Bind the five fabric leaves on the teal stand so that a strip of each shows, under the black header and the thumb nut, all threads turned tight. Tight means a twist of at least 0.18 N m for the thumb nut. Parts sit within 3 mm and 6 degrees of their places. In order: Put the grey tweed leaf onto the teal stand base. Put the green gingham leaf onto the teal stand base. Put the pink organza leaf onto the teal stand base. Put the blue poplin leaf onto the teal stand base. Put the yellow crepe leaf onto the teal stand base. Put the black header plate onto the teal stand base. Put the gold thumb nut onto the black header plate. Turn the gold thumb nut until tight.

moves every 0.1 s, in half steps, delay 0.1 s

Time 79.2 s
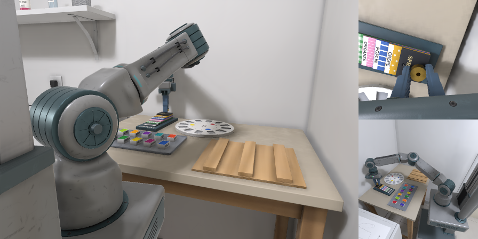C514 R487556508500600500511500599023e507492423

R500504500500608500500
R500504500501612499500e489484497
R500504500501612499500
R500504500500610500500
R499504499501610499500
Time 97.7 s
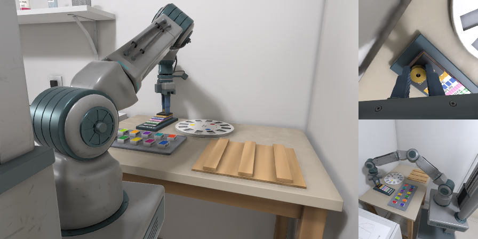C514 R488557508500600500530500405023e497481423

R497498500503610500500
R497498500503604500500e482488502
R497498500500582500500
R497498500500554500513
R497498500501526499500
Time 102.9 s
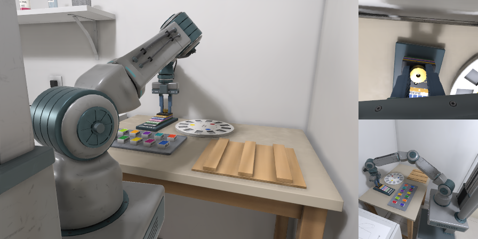C514 R488558508500600500596500473023e502485423

R499498499501608499500
R499498499500608500500
R499498499503610500500
R499498499503610500500e482482499
R499498499501610499500
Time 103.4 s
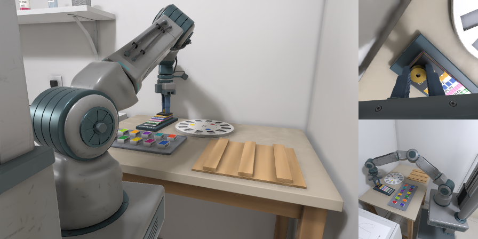C514 R488558508500600500530500405023e497481423

R497498500500610500500
R497498500500606500500e480488500
R497498500501582499500
R497498500501554499513
R497498500501526499500
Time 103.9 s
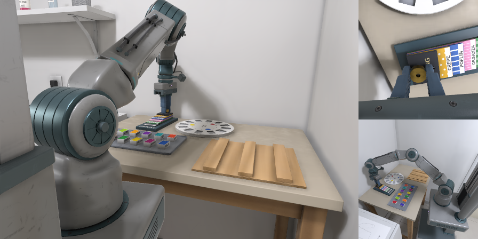C514 R488558508500600499443500418023e492478423

hold
R503498500500500500500
R503500500500496500500
R500500500500476500500
R500500500500450500500
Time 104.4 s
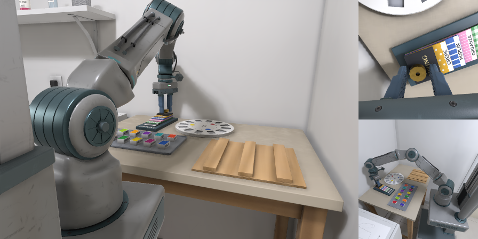C514 R487557508500600500434500425036e491477423

R503500500500422500500e521512498
R501502499499402501500
R501502499499394501500
R500498500500392500500
R497500500499390499500e521518501
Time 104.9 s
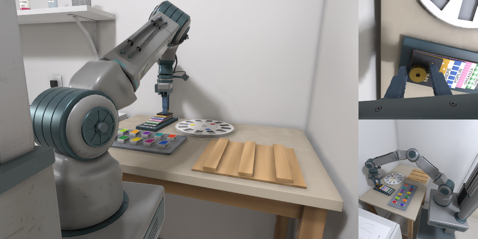C514 R488558508500600500499500400036e495479422

R499500501499390499500
R500500500499390501500
R501500499499390501500
R500500500497390500500e518520501
R500500500499390499500
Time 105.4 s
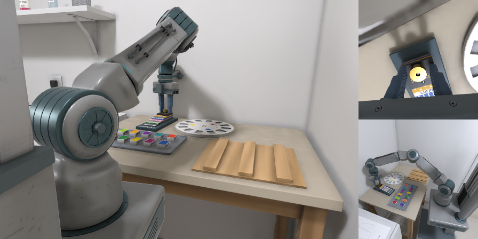C514 R488557508500600500577500436036e500483422

R500502500500390500500
R499500499500390500500e517518500
R500500500499390501500
R501500501497392500500
R500500500499392499500e513520501
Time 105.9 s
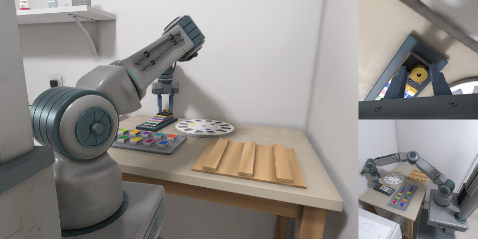C514 R488557508500600500592500539036e505488422

R497500500500390500500
R501500499499390501500
R500500500499394501500
R500500500500418500500e511514500
R500500500500446500500
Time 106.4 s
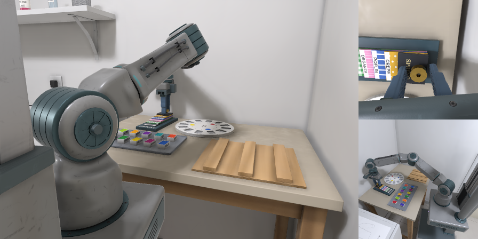C514 R487557508500600500519500598036e507492423

R500502500500474500500
hold
hold
R500500500500500500476
hold
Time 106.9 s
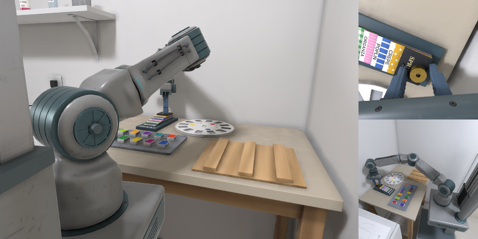C514 R487558508500600500494500600036e509494423

hold
hold
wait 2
R500500500500524500500
R500500500500552500500
R500500500500580500500e493490499
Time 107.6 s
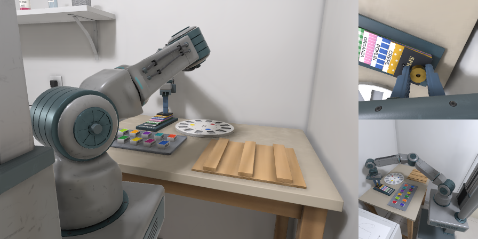C514 R487557508500600500500500600023e508494423

R500500500501598499500
R500500500501608499500
R500500500501610499500e490484499
R500500500501610499500
R500500500501610499500
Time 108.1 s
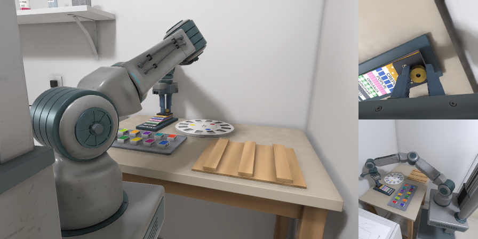C514 R487558508500600500576500565023e506490423

R499498499501610499500e486482498
R499498499501610499500
R499498499501610499500
R499498499501610499500
R499498499501610499500e486484500
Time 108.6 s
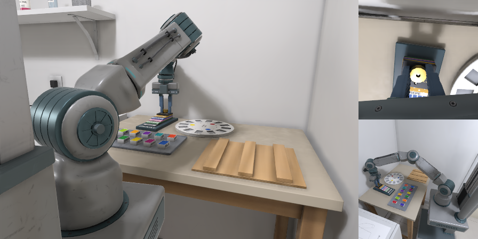C514 R488558508500600500596500473023e502485422

R499498499501610499500
R499498499501610499500
R499498499501610499500
R499498499503610500500e482482499
R499498499503610500500
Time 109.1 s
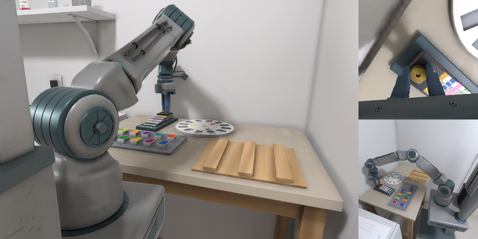C514 R488558508500600500530500405023e497481423

R497498500503610500500
R497498500501606499500e480488500
R497498500501582499500
R497498500503554500513
R497498500500526500500
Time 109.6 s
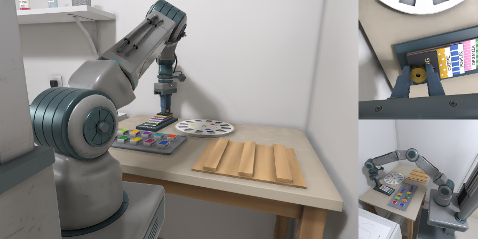C514 R488558508500600500443500418023e492478423

R500500500500510500500
hold
R503500500500496500500
R503498500500476500500
R503500500500450500500
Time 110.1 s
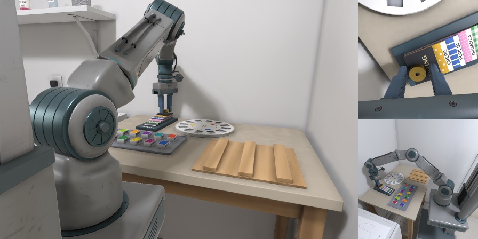C514 R487558508500600500434500425036e491477423

R501500499500422500500
R499500499500402500500e521510498
R499500499500392500500
R500500500497390500500
R499500501497390500500e521520501
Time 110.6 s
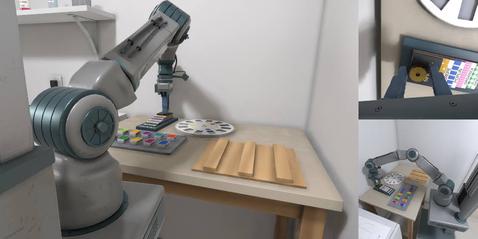C514 R488558508500600500499500400036e495479422

R499502501499390501500
R500500500500390500500
R500500500500390500500e520518500
R499500499500390500500
R501502499499392501500
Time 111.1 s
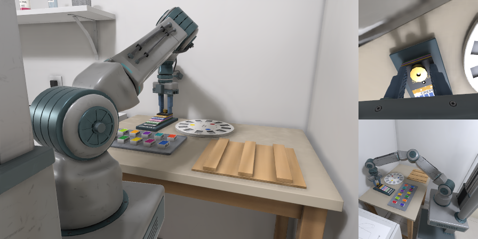C514 R487557508500600500583500445036e500484422

R500500500497392500500e514520502
R499500501499390499500
R500500500500390500500
R500500497500390500500e516518501
R500502500499390499500
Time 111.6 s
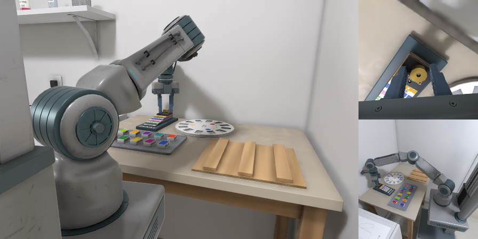C514 R487557508500600500592500539036e505488422

R500502500499390499500e513522504
R500500500497390500500
R501500499499396501500
R500500500500418500500
R500500500500446500500e507512501
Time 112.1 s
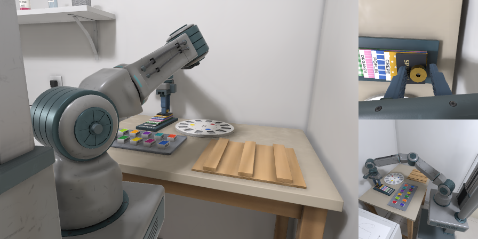C514 R487558508500600500519500598036e508493423

R500500500500474500500
R500502500500492500500
hold
R500500500500500500476
hold
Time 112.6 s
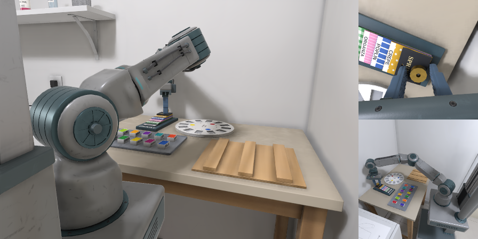C514 R487558508500600500494500600036e509494423

hold
hold
hold
hold
R500500500500526500500
R500500500500556500500
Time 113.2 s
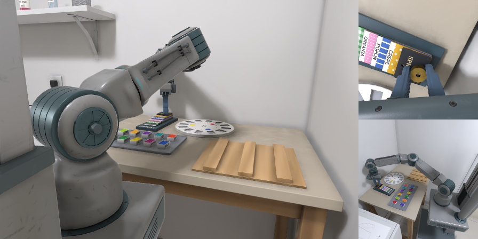C514 R487557508500600500496500600023e509494423

R500500500500586500500
R500500500501604499500e490486499
R500500500501610499500
R500500500501608499500
R500500500501596499500
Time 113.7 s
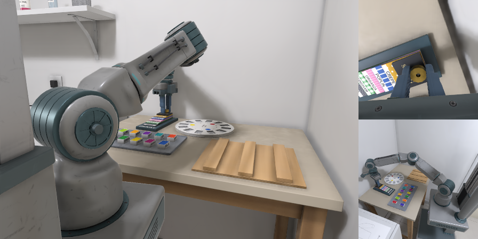C514 R487558508500600500571500570023e506491423

R499500499501584499500e494488497
R499500499501570499500
R499500499501558499500
R499500499500548500500
R499500499500540500500
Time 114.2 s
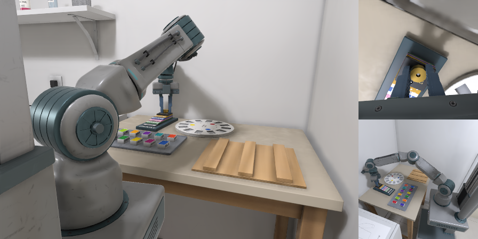C514 R488558508500600500599500511023e504488423

R499500499500536500500
R499500499500534500500
R499500499500534500500
R499500499500532500500
R499500499500524500500
